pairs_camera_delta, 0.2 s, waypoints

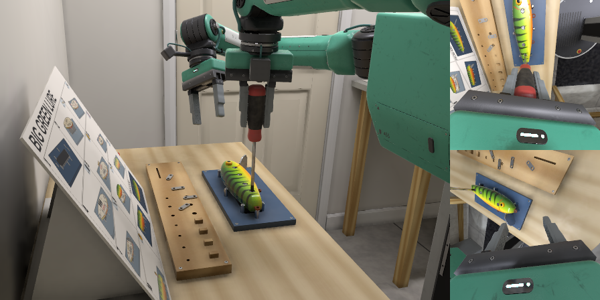R -40 -80 1026, 11 98 -15, -70 18 69, 70. L 53 -54 779, -3 94 35, 100 3 2, 29. Base. Camera 387, 3 -94 -34

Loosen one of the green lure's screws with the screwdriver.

R: position x=+0 y=+0 z=+0 | L: position x=+0 y=+2 z=-1 rotation rx=+0.8 ry=-26.8 rz=-9.8 grip=-10 | base forward=+0 left=+0 turn_left=+0.0
